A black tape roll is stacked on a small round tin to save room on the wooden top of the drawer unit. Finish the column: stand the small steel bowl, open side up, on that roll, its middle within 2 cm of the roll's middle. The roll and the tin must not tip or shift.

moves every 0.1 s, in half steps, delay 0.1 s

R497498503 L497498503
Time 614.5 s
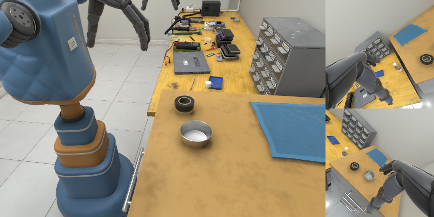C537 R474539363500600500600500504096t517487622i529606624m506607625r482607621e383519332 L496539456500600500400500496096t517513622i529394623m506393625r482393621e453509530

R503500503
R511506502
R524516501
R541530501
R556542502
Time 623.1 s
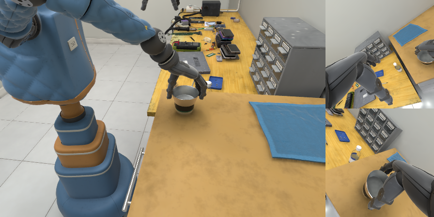C537 R516597399500600500598500521093t516492623i529602624m506602624r483598621e437508359 L496539456500600500400500496096t517513622i529394623m506393625r482393621e453509530

Rm500501500r500504500
hold
Rt500501500
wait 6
R496492501t500499500i500501500r500501500
R496482501
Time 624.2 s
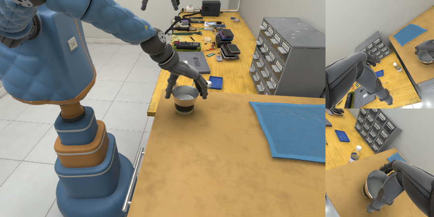C537 R516597399500600500598500521096t517488622i529606624m506607624r482606621e437508359 L496539456500600500400500496096t517513622i529394623m506393625r482393621e453509530

R496464501
R497444503
R487426505
R472416505
R459418505
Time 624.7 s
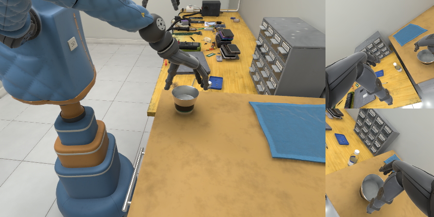C537 R516586399500600500598500521096t517487622i529606624m506607624r482607621e432503357 L496539456500600500400500496096t517513622i529394623m506393625r482393621e453509530

R454432507
R460452507
R470470505
R482484503
hold
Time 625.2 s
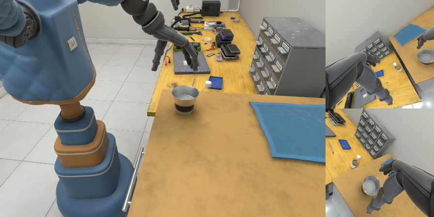C537 R506571400500600500598500521096t517487622i529606624m506607624r482607621e421497353 L496539456500600500400500496096t517513622i529394623m506393625r482393621e453509530

R496496501
hold
hold
hold
hold
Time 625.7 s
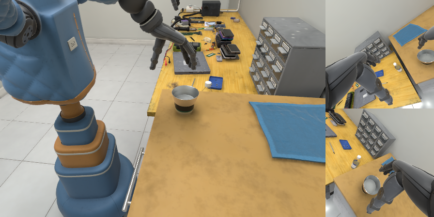C537 R505570400500600500598500521096t517487622i529606624m506607624r482607621e420497352 L496539456500600500400500496096t517513622i529394623m506393625r482393621e453509530

hold
hold
hold
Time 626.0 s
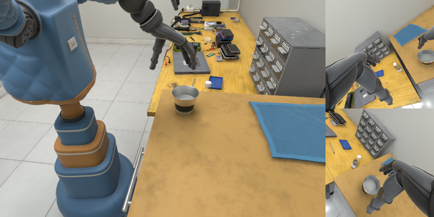C537 R505570400500600500598500521096t517487622i529606624m506607624r482607621e420497352 L496539456500600500400500496096t517513622i529394623m506393625r482393621e453509530

hold
hold
hold
hold
hold
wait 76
done
